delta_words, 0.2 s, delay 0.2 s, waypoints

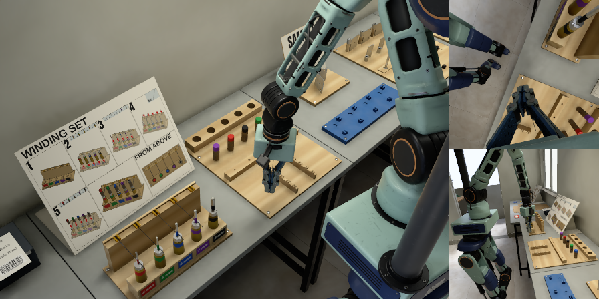R 127 944 838, 0 100 1, -99 0 16, 0. Base. Camera 1049, 1 70 72, 100 -1 0

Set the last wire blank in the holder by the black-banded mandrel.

R left 30 up 12 near 27 ccw 17 B500500500
